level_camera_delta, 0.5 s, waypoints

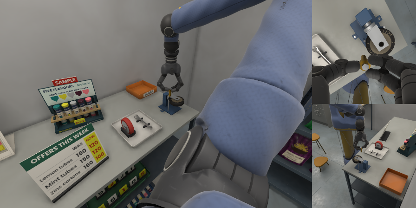R 85 389 716, 3 100 0, 100 -3 7, 12, tips 0 -19 158, 15 17 160, -15 14 160. Base. Head -62 34. Camera 579, 0 56 83, 100 0 0

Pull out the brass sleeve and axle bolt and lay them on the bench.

R450516467498587497488t500504498i500492496m500496498 B500500500 E500500
